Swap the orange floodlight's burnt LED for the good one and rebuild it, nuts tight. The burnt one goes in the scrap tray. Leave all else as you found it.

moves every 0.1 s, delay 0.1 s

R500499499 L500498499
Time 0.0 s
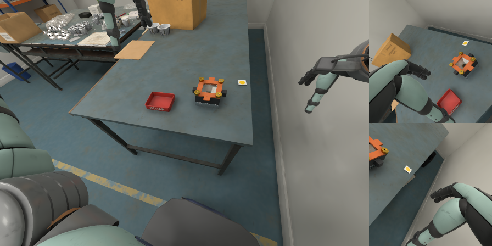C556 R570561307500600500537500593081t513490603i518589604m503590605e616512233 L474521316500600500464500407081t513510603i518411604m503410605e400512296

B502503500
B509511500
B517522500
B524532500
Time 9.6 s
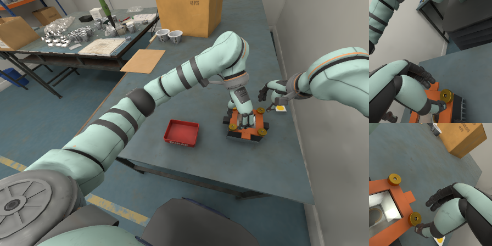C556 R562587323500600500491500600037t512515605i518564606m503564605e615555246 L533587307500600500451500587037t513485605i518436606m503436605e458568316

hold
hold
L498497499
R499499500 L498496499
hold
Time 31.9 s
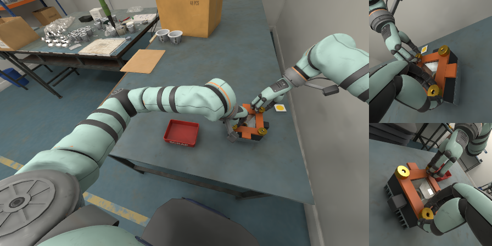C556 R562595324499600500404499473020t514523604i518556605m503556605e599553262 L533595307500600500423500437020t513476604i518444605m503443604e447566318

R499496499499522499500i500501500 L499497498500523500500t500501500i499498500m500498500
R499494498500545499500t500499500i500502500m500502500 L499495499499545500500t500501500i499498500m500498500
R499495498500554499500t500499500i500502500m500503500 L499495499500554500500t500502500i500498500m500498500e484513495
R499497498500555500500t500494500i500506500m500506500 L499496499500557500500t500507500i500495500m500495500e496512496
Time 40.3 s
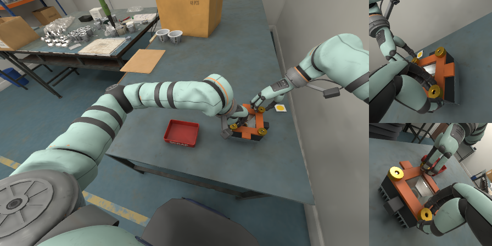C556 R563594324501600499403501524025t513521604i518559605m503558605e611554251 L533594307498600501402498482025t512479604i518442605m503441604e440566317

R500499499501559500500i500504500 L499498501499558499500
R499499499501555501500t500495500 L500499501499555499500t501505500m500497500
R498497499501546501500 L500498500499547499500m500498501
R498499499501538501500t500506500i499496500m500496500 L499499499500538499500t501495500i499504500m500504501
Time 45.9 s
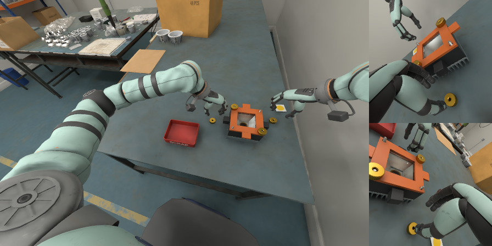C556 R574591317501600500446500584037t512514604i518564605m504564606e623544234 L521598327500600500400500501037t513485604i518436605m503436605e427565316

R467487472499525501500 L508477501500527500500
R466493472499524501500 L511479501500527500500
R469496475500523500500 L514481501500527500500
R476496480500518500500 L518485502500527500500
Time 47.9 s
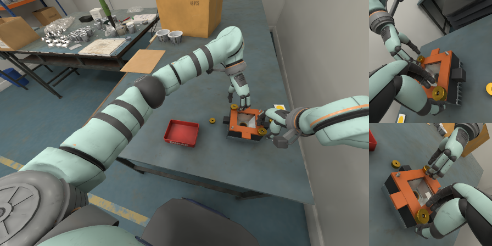C556 R556595302500600500491500600037t512515604i518564605m504564606e620540238 L539595330499600500451500587036t513485604i518436605m503437605e468558315

Rt500512500i500488500m500488500 Lt500488500i500511500m500512500
Rt500504499i500498499m500498499 Lt500494500i500506500m500505500
Rt501512497i500493498m500497498 Lt501493498i500503499m500501499
Rt502521492i499486495m500495497 Lt502483494i499509497m500503498
Rt503527490i499482494m500492497 Lt503473489i499516494m500507497
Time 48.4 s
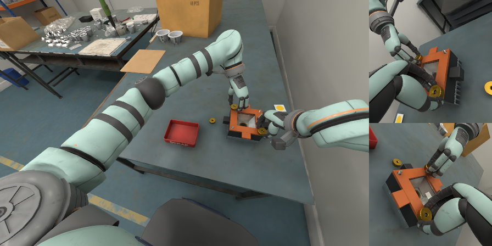C556 R556596302500600500491500600021t513523604i518557605m504556604e620541238 L539595330499600500451500587022t513478604i518443605m503444605e468559316

R499498499 Li499516494
Rt503527490i500482494m500492498 L500497498500499499500t503474489i499518494m501509497
R499498500501495500500t503524491i500484495m500493498 L500497498500494499500m501509497
R499498500501487500500t502518494i499487497m500495499 L500498498500488500500
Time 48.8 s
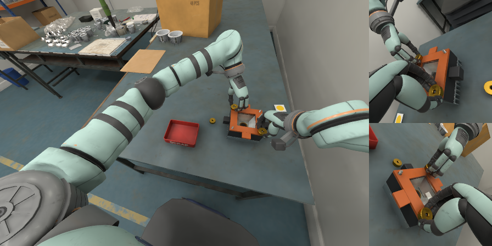C556 R556596301500600500489500599019t512524604i518555605m503554604e621541237 L539595330500600500450500586019t513476604i517444604m503445604e467559316

R499498499500479500500t503522492i499487496m501495498 L499498498500479500500t503473489m500508497
R499499499500471500500t503525490i499484494m501494497 L499498498500470500500
R500499499500462500500t502519494i499487496m501495498 L499498499500462500500
R499499499500456500500t502520493 L500498499500456500500
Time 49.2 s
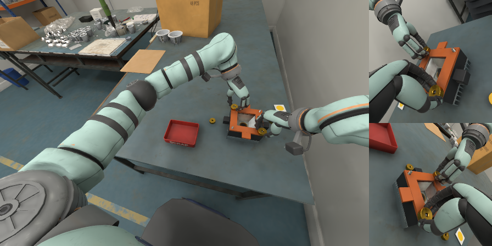C556 R556596301500600500454500589019t513524604i519555605m503555604e623541233 L539595330499600500421499561019t513476604i517444605m503445604e455563318

R500499499500454500500t502523492i499485495m500493498 L500498499500454499500
R500499499500453500500t503526490i499483494m500492497 L500498499500454499500
R499499499500452500500t503526489i499481493 L500498499500454500500
R499499499501452500500 L500498499500453500500
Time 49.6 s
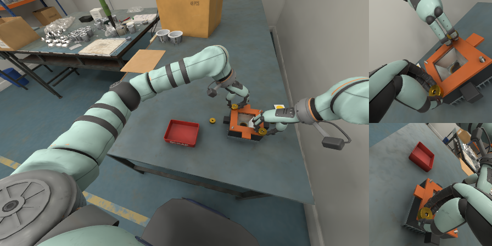C556 R557596302500600499407500538019t513524604i518556605m503555605e621546238 L539595330499600500400499496019t513476604i517444605m503445604e445560319

R500499499501452500500 L500498500500453499500
R499498499500456500500t502520493i500486495m501494498 L500498500500456499500t502479493i500513496m501506498
R499498499500473499500t500507498i500495498m500498499 L500498500500473499500t501493498i500504499m500502499
Rt500499500i500501500m500501500 L500498500500491500500t500501500i500499500m500499500
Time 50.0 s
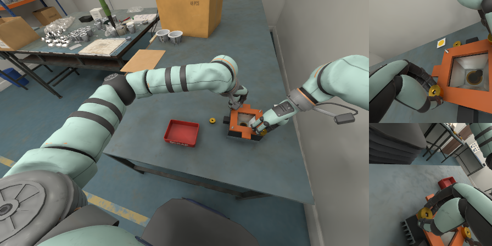C556 R556595302499600500404499473019t513524604i518556605m503555605e614550248 L540595330500600500423500436019t512476604i518444605m503445605e447556320

Ri499501500m500501500 L499498499i499498500
Rt500498500i499502500m500502500 L499498499t500501500i499498500m500498500
Rt500498500i500502500m500502500 Lt500502500i500498500m500498500
Rt500494500i500505500m500506500 Lt501507500i500495500m500494500
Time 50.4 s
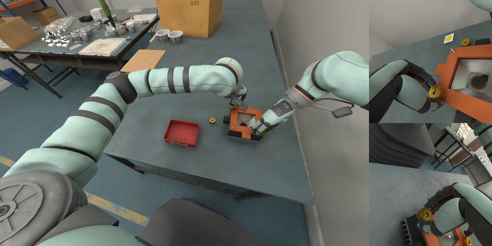C556 R556595301500600500405500470024t513521604i517559605m503557605e614550248 L539595330500600500425500433024t512479604i517441605m503443605e447556320

Rt500493500i500506500m500507500 Lt501508500i500493500m500493500
Ri500504500m501506500 Lt501506500i500495500
Rt500497500 Lt500502500i500498500
R499498499500513500500 L499497499500513500500
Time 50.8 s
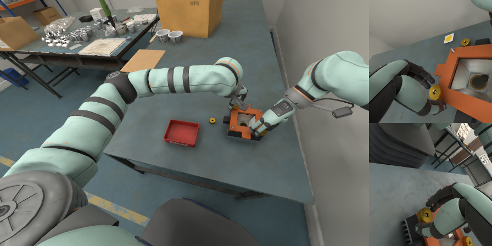C556 R556595301500600500405500470036t513515604i517564605m503564605e614550248 L539595330500600500425500433037t513486604i517435605m503437605e447556320

R499495499500537500500 L499495499500537500500
R499494499500553500500 L499495499500553500500e492514498
R499496499500557500500 L499496499500557500500e505515498
R499498500501557500500 L499498500500557500500e518512497
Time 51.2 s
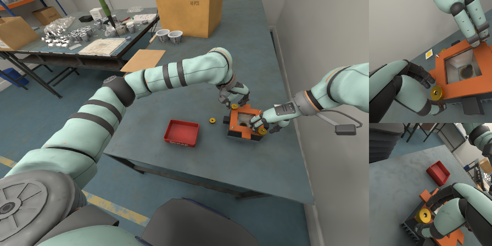C556 R556594301501600499408501539037t513515604i517564605m504564605e621545237 L539594330499600500400499497037t513485604i517436605m503436605e445560319

R499498500501555500500 L499499500500555499500
R498498499501551501500 L499499499500551499500
R498498499501544501500 L499499499500545500500
R499498500501537501500t500505500i500496500m500496500 L499499499500538500500t500495500i501504500m501504500
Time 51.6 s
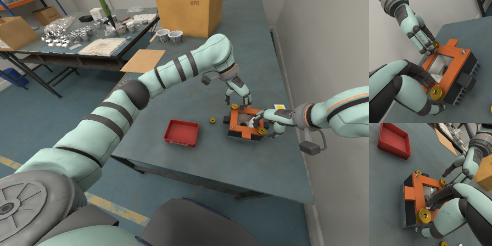C556 R556594302500600500461500592037t513515604i517564605m504564605e622538234 L539594330500600500427500568037t513485604i517436605m503436605e459560318

R499501500500529500500t500511500i500490500m500491500 L499501499500529500500t500489500i501509500m501509500
R499502500500520500500t500512500i500488500m500489500 L499502499501519500500t500488500i500511500m500511500
R499501499500510500500t500503500i500498500m500499500 L499501499501508500500t500498500i500501500m500499500
Rt501508497i500497498m500500499 Lt500494498i500503499m500500499
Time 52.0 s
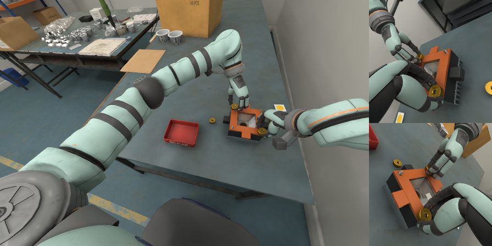C556 R556595302500600500491500600022t512521605i518556606m504556605e620538238 L539595330500600500451500587022t513478605i518443605m503443605e468558316

R499499500500500500500t502515495i500492496m500499498 Lt501486496i500507498m500502499
R499499500500491500500t502518494i500489496m500496498 L499499499500491500500t501485496
R499499499500470500500t502519495i500489497m500496499 L499498498500471500500t501491498i499505499m500502500
R499499499500453500500 L499498498500454500500t501489497i499506498m500502499
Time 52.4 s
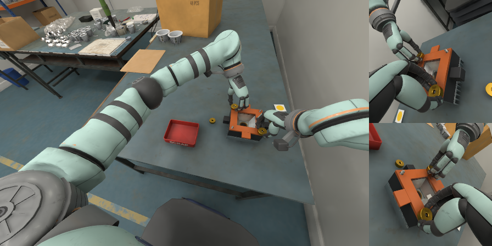C556 R556595301500600499471501596020t513523604i518556604m503555604e621539235 L539595330500600500434500575020t512477604i518444605m503443605e462560317

R500498500500449500500i499489497m500497500 L500498499500449500500t502488496i499507498
R500498500501449501500t502517495i499488497m500496499e500517502 L500499499500449500500t502485495i499509498m500503499
R500499501501446501500 L500498499500447499500t502483494i499510497m500504499
R499499500500443501500 L500498499500444499500
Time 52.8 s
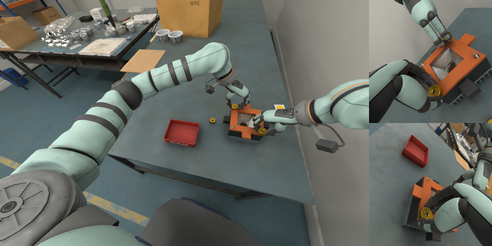C556 R557595302501600500412501547019t514524604i518557605m503556604e622544236 L539595330499600501400499505020t512476604i518444605m503443604e446560319

R499499500500441501500 L500499500500442499500t503482494i499512496m501506498
R499498500500442501500t500514496i499489497 L500498500500443499500t502485495i500511497
R499498500500461501500t500506499i500495499m500499500 L500498500500462499500t501493498i500504499m500502499
R499498500500487501500t500499500i500501500m500501500 L500498500500487499500t499500500i500499500m499499500
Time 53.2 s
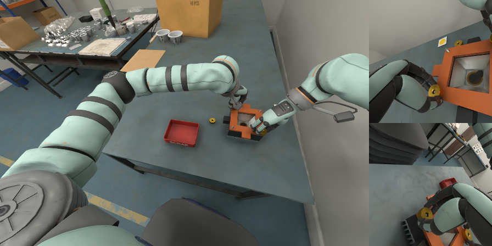C556 R556595302500600500404500472020t514524604i518557605m503556604e614550248 L539595330500600500424500435020t512476604i518444605m504444604e447555320

R499497499500517500500t500499500i500501500 L499496499500517500500t500501500i499498500m499498500
R499495499500544499500t500499500i500502500m500502500 L499494499499543501500t500501500i499498500m500497500
R499495499500556499500t500499500i500502500m500503500 L499494500499556500500t500502500i500498500m500497500
R499496499501558500500t500496500i500504500m500505500 L499496500500558499500t500505500i500496500m500495500
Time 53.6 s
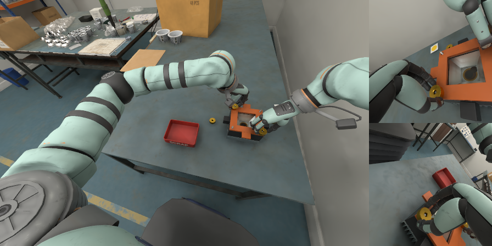C556 R556594302501600499403501525024t514522604i518559605m503558604e620546239 L539594330498600500402498482025t512478604i518441605m503441604e444557320

R499498499501556500500t500493500i500505500m500505501 L499498500500556499500t500506500i500494500
R498498499501553501500t499494500m500504501 L499499500499554499500t500506500i500496500
R498498500501549501500m501503501 L500498500499550499500
R499498500501543501500t499501500i499499500m501500500 L500498499500543499500t501500501m501499501
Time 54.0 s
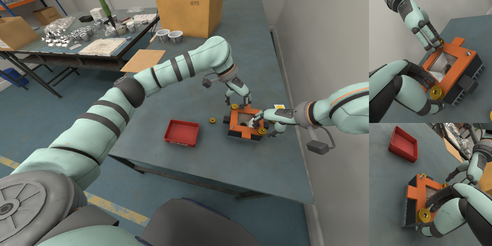C556 R556594302501600499451501587035t513516604i518564605m503563605e622539234 L539594331500600500420500560035t512484604i518436605m503437604e456559318

R499499500501535501500t500508500i499493500m501493500 L499499498500534500500t501493501i500505501m501505501
R499501500500526500500t500511500i500488500m500488500 L499502498501525500500t501488500i500511500m501511500
R499501500500516500500t500504500i500497500m500499500 L499502499501516500500t500492500i500512500m500511500
R498500499500507500500t501509498i500495499m500499499 Lt500500499i500506500m500505500
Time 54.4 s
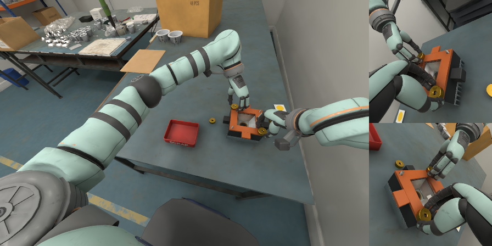C556 R556595302500600500488500599023t513521605i518556606m504555606e620539237 L539595330500600500449500586023t513478605i518443606m504443605e466558317

R499500499t502517495i499493497m500499498 Lt499498499i500501499m500500499
Rt502519494i499490497m500495498 Lt500489497i500505498m500502498
R499499500500485500500t502520493i499488496m500494498 L499500500500486500500t501481495i499510497m500504498
R499499500500463500500 L499499499500464500500t501478493i499513496m500506498
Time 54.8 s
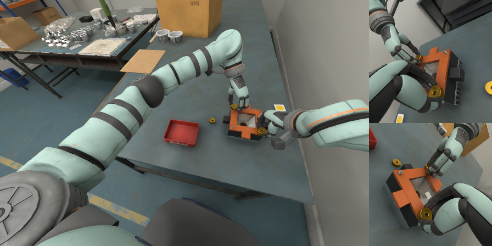C556 R556595302500600500482500598020t512523604i517556605m503555604e621539237 L539595331500600500444500583020t513478604i518445605m503444605e465558317

R499499499500451500500t502519494i500487496 L499498499500451500500
R499499500500449500500 L499499499500448500500m500507498
R500499500500448501500e498519506 L499499500500448499500
R500499500500445501500 L499499500500446499500
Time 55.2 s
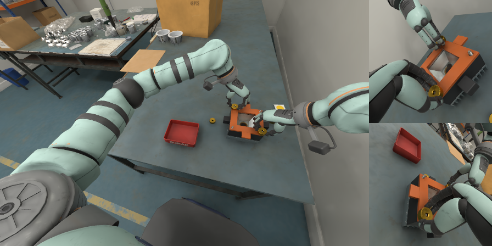C555 R556595302501600499419502559020t512524604i518557605m503555604e622543235 L539595330499600500402499520019t512476604i518445605m503445605e447560319

R499499500500442501500 L499499500500443500500
R499499500500441501500 L500499500500442500500e502488502
R499499500500446501500t502513496i500491497m500496499 L500499500500448499500t502487496i500509497m501505498
R499498499500469501500t500504499i500497499m500499499 L499498500500469499500t501496499i500503499m500501499
